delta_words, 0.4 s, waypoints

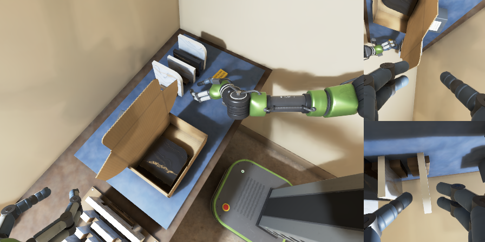R 38 663 447, -71 56 42, -53 -5 -85, 33, tips 0 -26 146, 12 25 146, -12 25 146. L -250 375 12, 12 63 77, -99 -1 16, 43, tips 0 31 145, 12 -30 147, -12 -30 147. Base. Camera 795, -4 91 41, 100 4 0

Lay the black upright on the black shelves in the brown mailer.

R right 54 down 29 away 122 tipaway 13 cw 2 tipleft 14 open 1t500499500i500500500m500500500 L right 0 tipaway 0 close 1t500500500i500500500m500500500 B500500500
